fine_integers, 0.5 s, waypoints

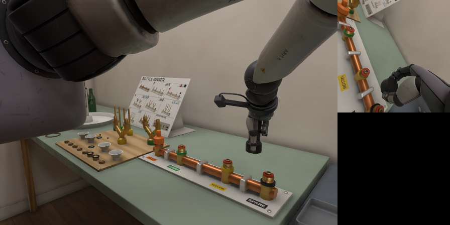R 493 -172 119, 0 0 -100, 93 37 0, 30, tips 12 18 104, 20 60 105, 5 61 105, -9 36 47. Base. Camera -42 -409 318, 69 70 -20, 71 -71 -1
49312,-17157,11903,-17641,-25991,-28,2991,1173,1771,10420,2000,5983,10486,510,6061,10514,-906,3644,4689,0,0,0

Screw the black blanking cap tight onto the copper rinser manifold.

47737,-22009,9033,-16568,-26640,-2,1516,1378,4465,9525,1827,4624,10105,475,4560,9990,-909,3652,4691,3,-11,-2
